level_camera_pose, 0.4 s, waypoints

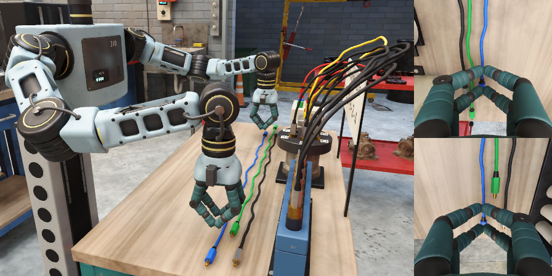R 21 358 548, 0 100 0, 95 0 -30, 0, tips 19 -8 128, 19 5 127, -19 6 127, -19 -6 127. L 200 360 1124, 0 100 0, -96 0 28, 0, tips 18 7 128, 19 -6 127, -19 -6 127, -19 6 127. Base. Camera 417, 0 34 94, 100 0 0
R505590387500600500595500470000t500500500i500500500m500500500r500500500 L550590531500600500404500528000t500500500i500500500m500500500r500500500 B500500500

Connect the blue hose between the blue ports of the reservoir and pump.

R505603387500600500595500470011t500494503i500509504m500507504r500492504 L550604531500600500404500527011t500506503i500492504m500493504r500507504
